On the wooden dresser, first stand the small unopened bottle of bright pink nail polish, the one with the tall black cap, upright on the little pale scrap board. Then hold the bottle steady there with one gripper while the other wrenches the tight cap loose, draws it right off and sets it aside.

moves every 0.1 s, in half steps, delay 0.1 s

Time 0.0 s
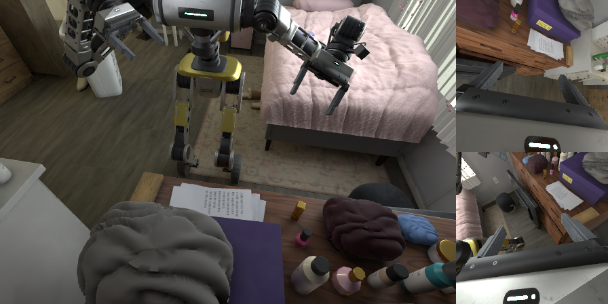C548 R444574411573556461455498411110e368605447 L558594379457567439410463523110e594603467

hold
L501502494
L502506484498502498460
L501510466496504496460
L503516448495506493460
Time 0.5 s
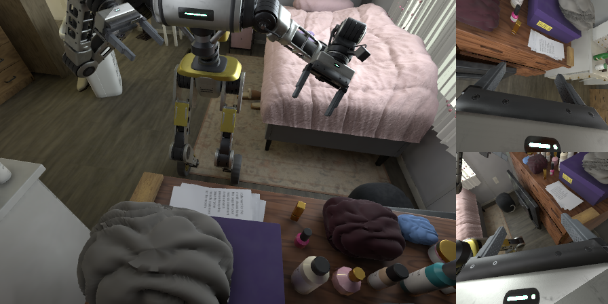C548 R444574411573556461455498411110e368605447 L558595377457567439410464524083e595603466

L505522428495508491470
L505528414493510489500
L504530406491510487500
L502530404491510487500e524418446
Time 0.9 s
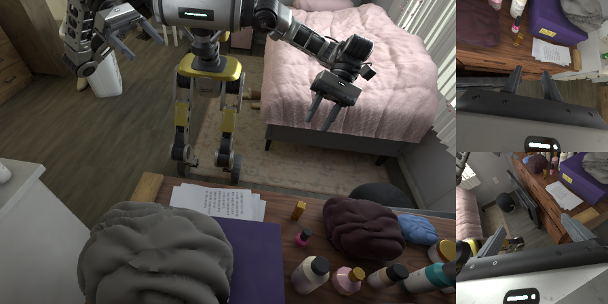C548 R444575411573556461455498411110e368605447 L559600360458567439409471531040e599595458

L502526418493508489500e521408454
L506520440493506493500e510434465
L509514455494504495500e497480468
L506512458495504493500e486526464
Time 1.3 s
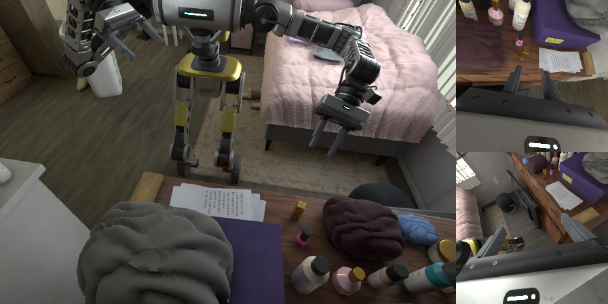C548 R444575411573556461455498411110e368605447 L560606344459567438410480538040e602578448

L501516456495504493500e474556457
L496526437493508491500
L494536417491512487500
L491544411491510487500
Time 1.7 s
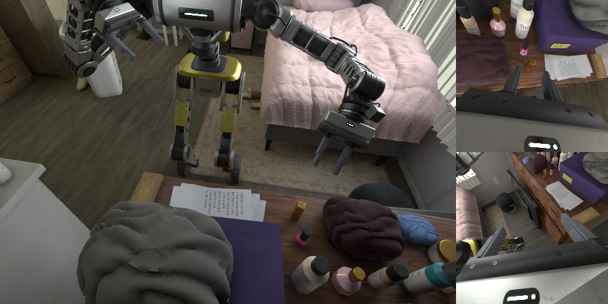C548 R444574411573556461455498411110e368605447 L560610332460567438411487544040e597588437

L487548414493508487500
L481546430493508489500
L479542446493506491500
L486532464494504495500
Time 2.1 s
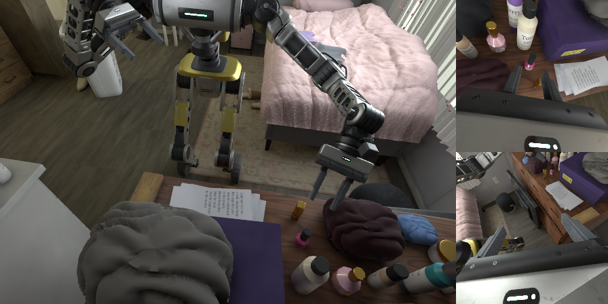C548 R444575411573556461455498411110e368605447 L556620315461567437414497551040e584596421

L492520481498502496500
L497510492
hold
hold
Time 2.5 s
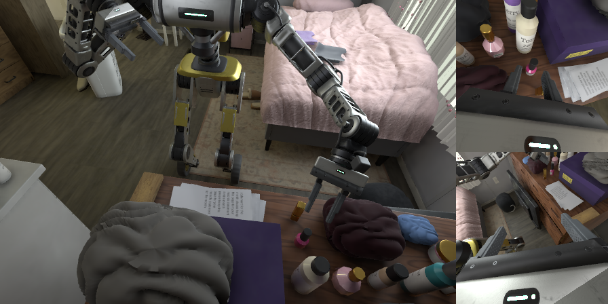C548 R444575411573556461455498411110e368605447 L555624311462567437414500552040e579597417

hold
hold
hold
L502500500
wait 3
L494506495
L489514491
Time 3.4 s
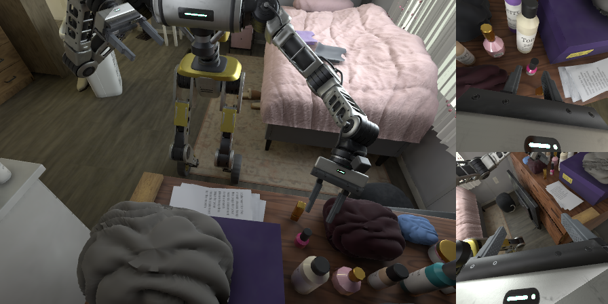C548 R444575411573556461455498411110e368605447 L555624311462567437414500552040e579597417

L482522482
L480528476
L479530474
L483528474
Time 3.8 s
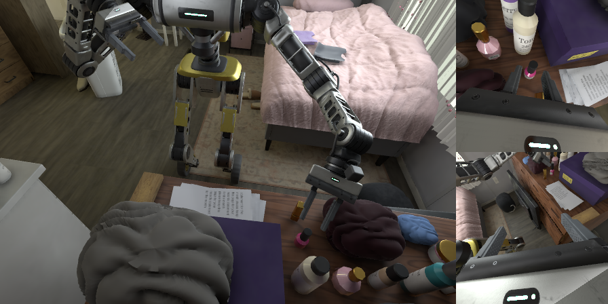C548 R444575411573556461455498411110e368605447 L551629307462567437414500552040e575598414

L486522478
L491514485
L497508494
L498502498
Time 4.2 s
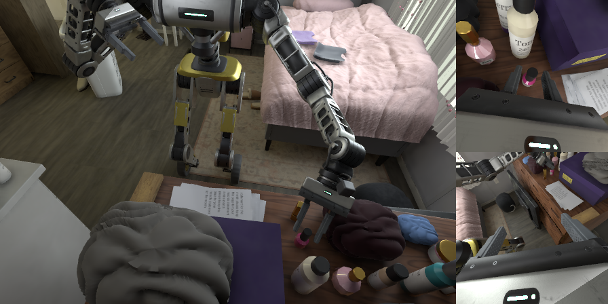C548 R444574411573556461455498411110e368605447 L548634302462567437414500552040e569599409

hold
L500500500
L500500500500500500460
hold
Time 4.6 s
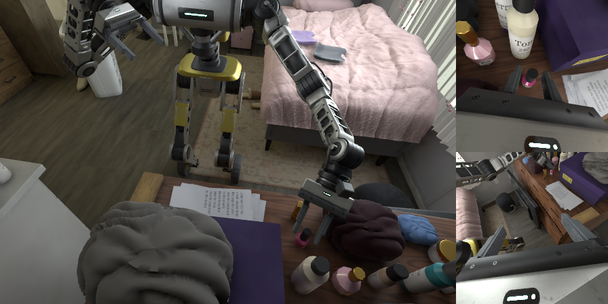C548 R444575411573556461455498411110e368605447 L548634302462567437414500552040e569599409

hold
hold
L500498500
L502488500
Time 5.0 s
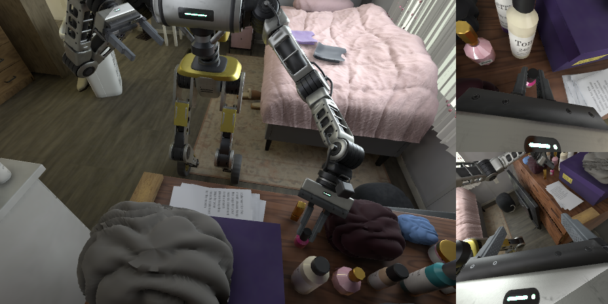C548 R444575411573556461455498411110e368605447 L548634302462567437414500552019e569599409

L502474500
L500454500
L500440500
L500448500
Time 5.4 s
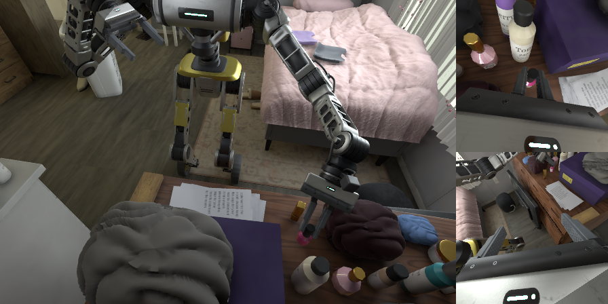C548 R444575411573556461455498411110e368605447 L548627302462567437414500552019e570597409

L500466500
L500484500
hold
hold
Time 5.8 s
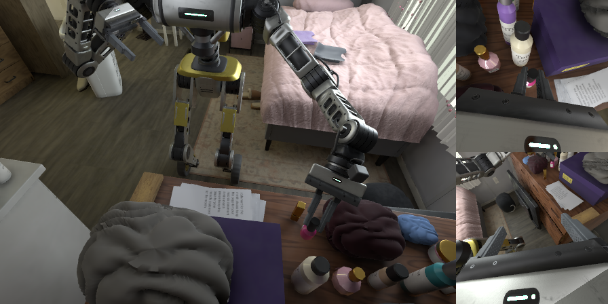C548 R444575411573556461455498411110e368605447 L548620302462567437414500552019e572594408

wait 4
L498500500
hold
hold
hold
R498504496502502500500 L491500505
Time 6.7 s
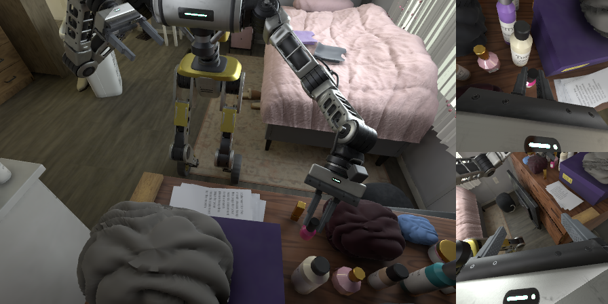C548 R444575411573556461455498411110e368605447 L548620302462567437414500552019e571594408

R497508490506506503460 L476500514498502502500
R494516479510512505460 L457500528498506500500
R489524469513518507460 L438498540500508500500e508522521
R486530462519522510470 L421498548502510500500
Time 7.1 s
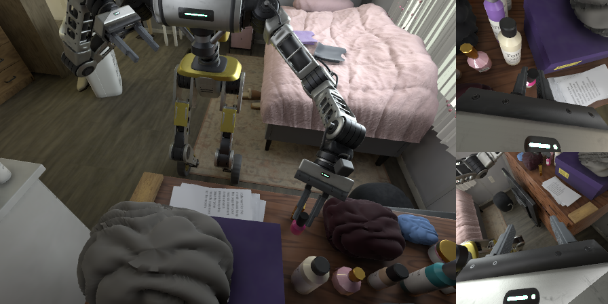C548 R443577407569560460449501414055e368604446 L541620307460567437416501554019e573596411

R486534456521526512500 L408498551500510500500
R487536454521526512500 L404500550500510500500
R485536454521526510500 L403498548500512502500
R484536456521526512500 L401496546502512502500
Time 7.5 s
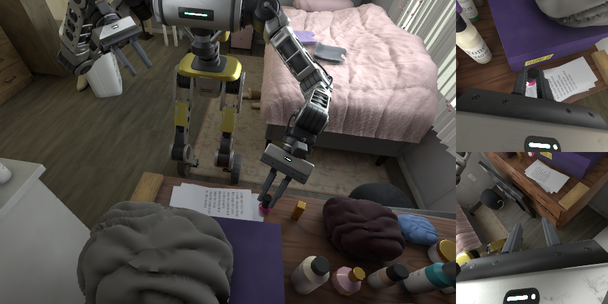C548 R440585397556572459433509426040e368601443 L521620318456567440420500560019e574601414

R486536456521526512500e498472478 L399496542500512500500
R486534456521528510500e500472478 L397496540500512500500
R484534458521528510500e502472478 L396494538500512500500
R484534458521526512500e504470476 L396492534500512500500
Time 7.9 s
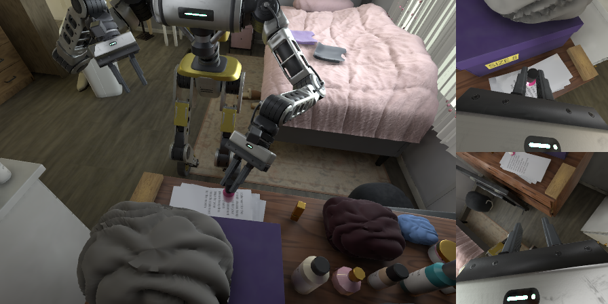C548 R437593388541583461419514444040e368596438 L498619327450567445426500567019e568604412

R484534456521526512500e505466474 L396494532500512500500
R486534458523526510500e507466473 L396494532500510500500
R484534458521526512500e511468471 L396492532500510502500
R484534458521526512500e515472471 L398494532500512502500
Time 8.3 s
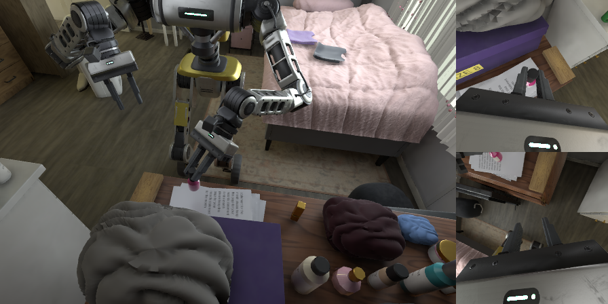C548 R433601378526592470408514464040e370589432 L475618334446567449432500573019e557606407

R486534460521526510500e523478470 L400500530500512500500
R486534460521526512500e523474470 L409506525500510500500
R486534460521526512500e525470468 L421512522500508500500
R488532461521526510500e530470467 L434522517500508500500
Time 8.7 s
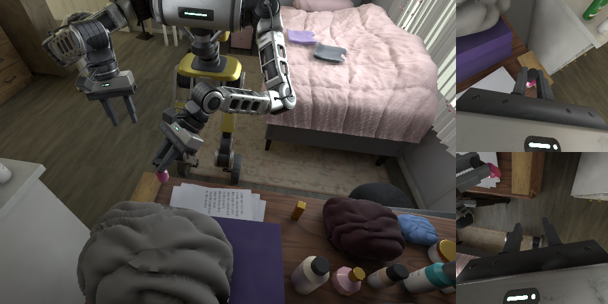C548 R430608369512598482402510485040e374583425 L454618340442567454438500578019e543607404

R488530461521526510500e536476467 L442532514500508500500
R488526465517524510500 L461536508
R491522471515520510500 L479534506
R494516481509514507500 L492530503
